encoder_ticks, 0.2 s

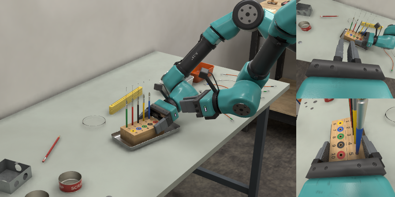R joints 7 57 84 94 40 34, 751 -108 42, 59 73 -33, 78 -63 0, 80. L joints -22 31 130 13 -47 155, 604 72 217, 89 -32 -32, -33 -94 1, 15. Camera 492 1347 826, 16 -89 -42, -98 -18 1
2126,2694,3008,3123,2503,2439,80,1794,2402,3525,2195,1511,3814,15

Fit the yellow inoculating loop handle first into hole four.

2127,2695,3007,3123,2504,2438,94,1794,2402,3525,2195,1511,3814,15
